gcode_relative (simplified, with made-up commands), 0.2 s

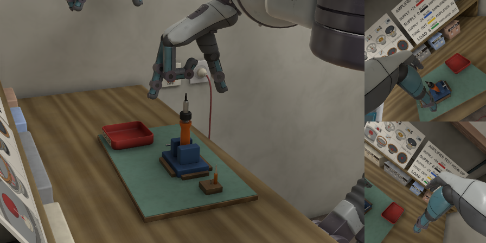R 535 -450 315, 0 0 -100, 100 0 0, 119, tips 21 -14 152, 30 130 154, 6 130 155. L 487 -207 178, 0 0 -100, -97 26 0, 83, tips 22 14 152, 22 -125 154, 8 -54 94. Camera 963 510 451, -51 -78 -37, -84 54 2

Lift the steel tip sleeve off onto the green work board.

T2 G91 G1 X1.1 Y0.8 Z-3.0 A0.3 B-0.6 C-6.0 S71.6
T2 M100 (thumb) 0.9 -6.9 0.0
T2 M100 (index) 0.6 7.1 -0.7
